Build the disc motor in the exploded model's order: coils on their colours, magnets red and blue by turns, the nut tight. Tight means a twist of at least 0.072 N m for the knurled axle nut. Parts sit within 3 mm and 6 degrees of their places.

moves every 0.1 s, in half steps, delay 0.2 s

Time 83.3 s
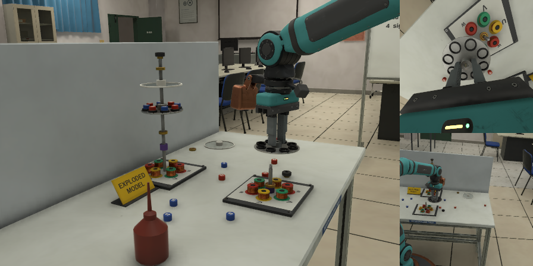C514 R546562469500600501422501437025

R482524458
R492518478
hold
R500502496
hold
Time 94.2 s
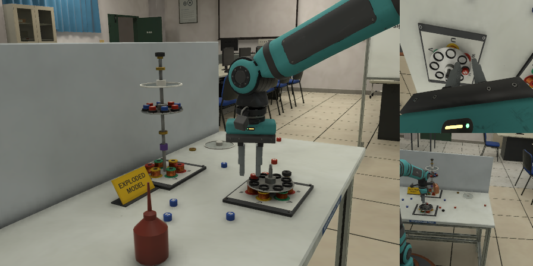C514 R526575451500600501401500513026

R451534392497484501500
R462534416497488501500
R473530439499490502500
R483522463
R491514480
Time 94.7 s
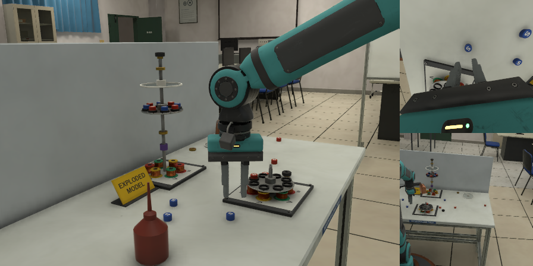C514 R516580430500600500400500502026

hold
hold
R501498498
hold
hold
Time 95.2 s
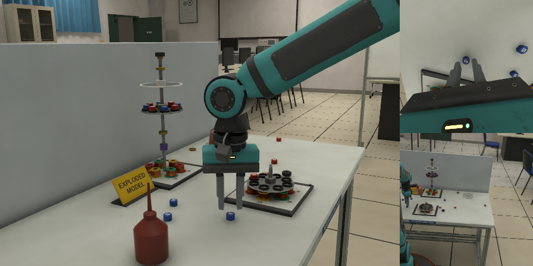C514 R514583427500600500400500500026

R503506499
R503516499
R503522499
R503524499
R503520499
R500514500
hold
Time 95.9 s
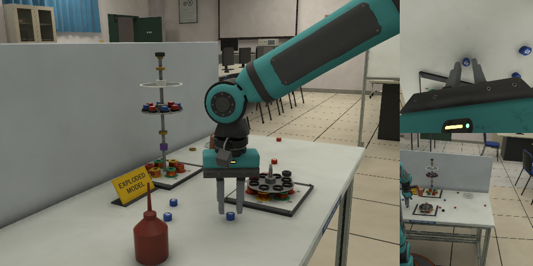C514 R515586427500600500400500500026

R500502500
hold
hold
R503498499500500500487
hold
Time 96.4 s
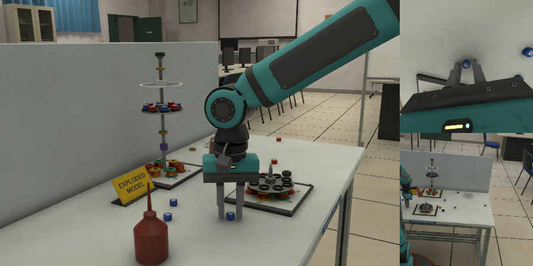C514 R514588427500600500400500500026

hold
R501498498500500500493
R501496498
R501486498
R503474502
R512460518500496500500
R524448537500492500500
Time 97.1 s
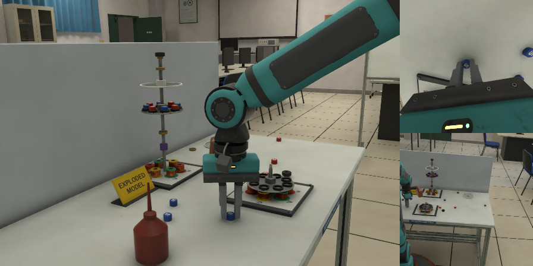C514 R515587427500600500400500500017

R540444564500486500500
R552444586500482500500
R559454600500480500500
R561466604500478500500
R558482595503480499500
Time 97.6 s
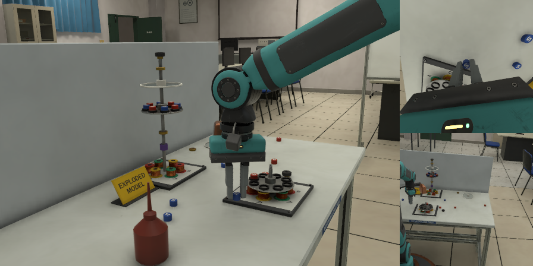C514 R520578437500600499400500492017

R550496580503482499500
R537510557
R524516537501492498500
R512514518
hold
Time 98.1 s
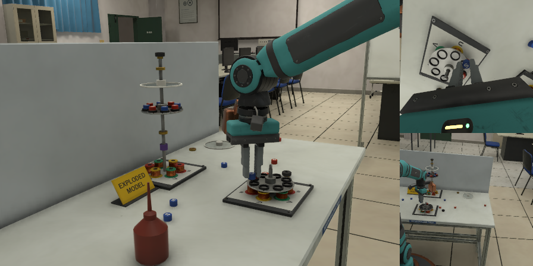C514 R530576453500600500402500480017

hold
hold
hold
R500502500
R500504500
R502508501
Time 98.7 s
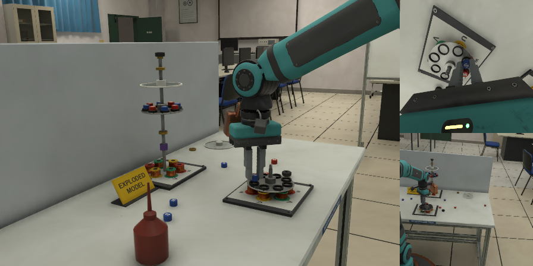C514 R531577455500600500402500479017

R502510501
R501510498
R501508498
hold
hold
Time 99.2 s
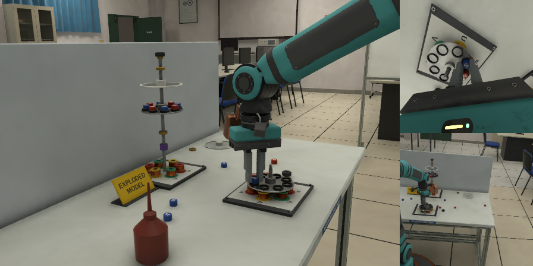C514 R531580455500600500402500479017

hold
R501498498500500500510
R501498498500500500509
hold
hold
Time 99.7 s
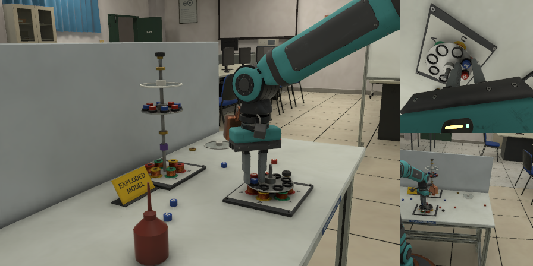C514 R531580455500600500402500479026

hold
R502486501
R502476504
R509464520502494501500
R519462541502490501500
R530466572500482500500
R541474598500476500500
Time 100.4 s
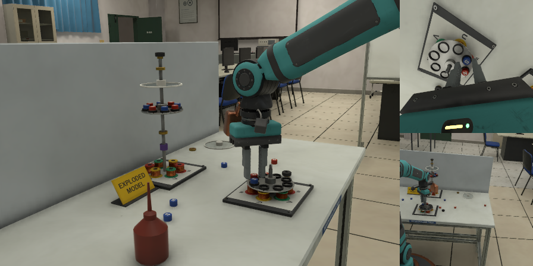C514 R532576458500600500403500477026

R547482619500472500500
R552490626500470500500
R554498630500470500500
R556504631500470500500
R556510631501470498500
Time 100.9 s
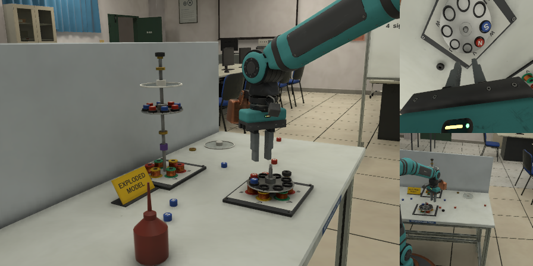C514 R540572479500600499408499460026

R554516630503470499500
R553522627503470499500
R549528620503472499500
R544534602501476498500
R535536582501480498500
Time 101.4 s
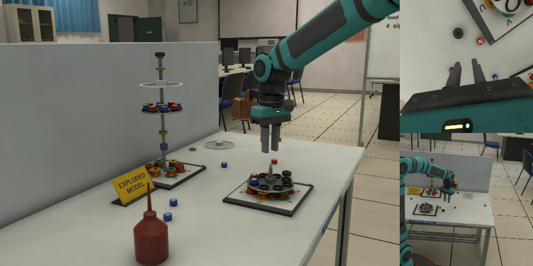C514 R551576505499600500418499442026

R525534557501486498500
R515528536
R508518517502496501500
hold
hold
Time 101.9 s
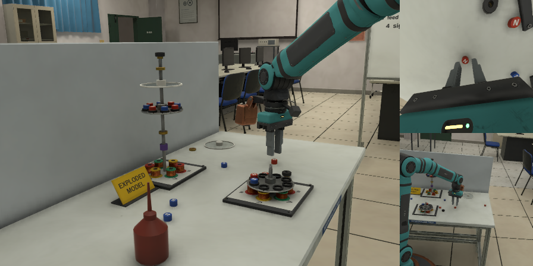C514 R556582517500600500424500435026

hold
hold
R499506497
R499514497
R499522497
R501524498
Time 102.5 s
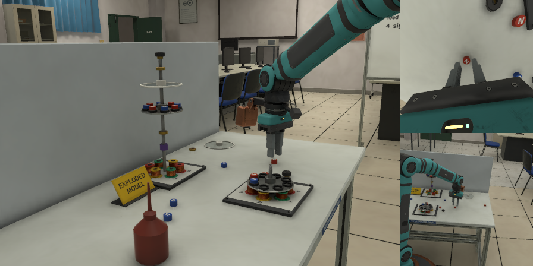C514 R556584517500600500425500434026

R501518498
R501512498
hold
hold
hold
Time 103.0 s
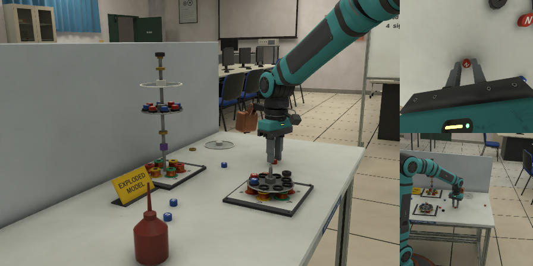C514 R556588517500600500425500434026

hold
R501498498500500500487
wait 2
R499498497500500500493
R499492497
R500482496
R496468483500498500500
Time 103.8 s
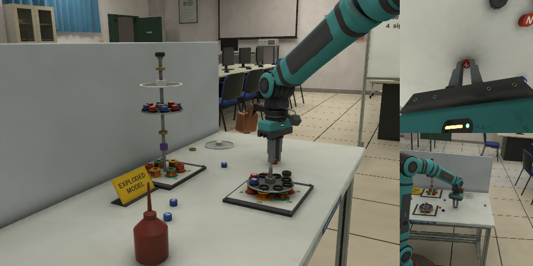C514 R556588517500600500425500434017

R491456463500496500500
R482446436500494500500
R475436410500492500500
R471434391500490500500
R467432378500490500500
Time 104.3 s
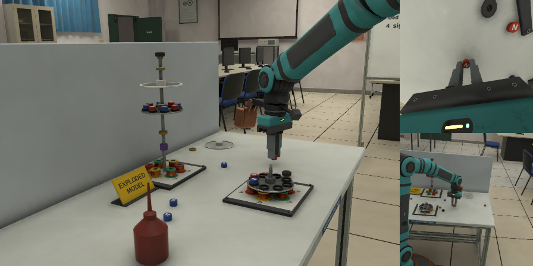C514 R554581511500600500426500433017

R466436373500490500500
R465442370500490500500
R463448369500488500500
R463454366499488502500
R462464364499488502500
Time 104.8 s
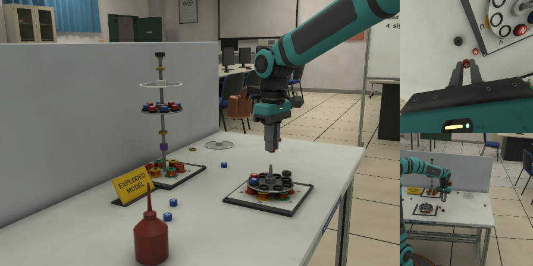C514 R547569488500600501431501428017

R461476361499488502500
R463498366497488501500
R464524375497490501500
R472548396497492501500
R479562422499494502500
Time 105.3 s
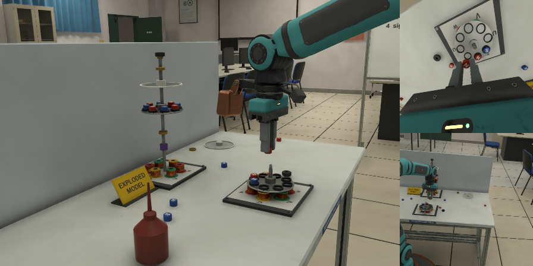C514 R539564461500600501437501422017

R488564452
R494554472
R499536487
R500520493
R501506498500500500500
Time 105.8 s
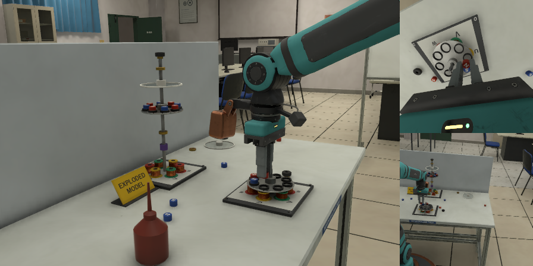C514 R536576449500600500440500420017

R501502498
hold
hold
R500500500
R500502500
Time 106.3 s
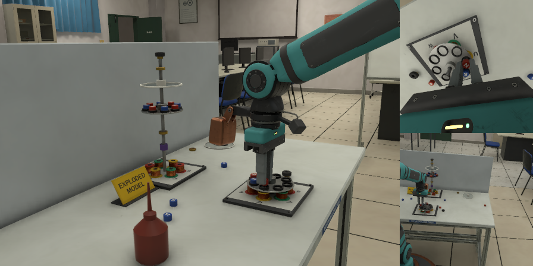C514 R536577448500600500440500420017

R500506500
R501510498
R501510498
R501508498
hold
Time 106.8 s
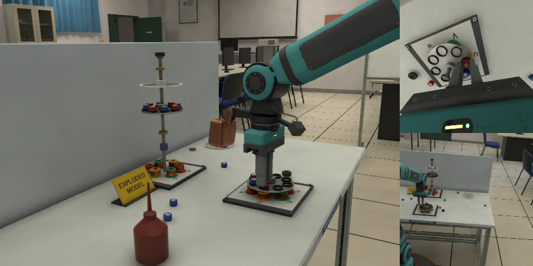C514 R536579449500600500440500420017

hold
hold
hold
R503500499500500500510
R503500499500500500509
hold
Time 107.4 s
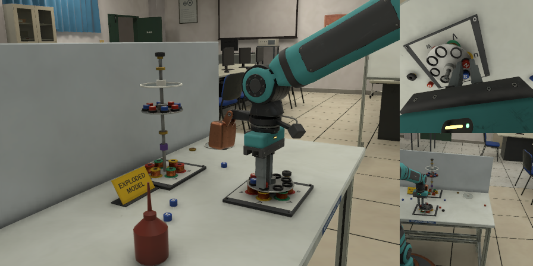C514 R536580449500600500440500420018

hold
R500490500
R500478500
R498456506
R496434517500502500500
R489426543500508500500
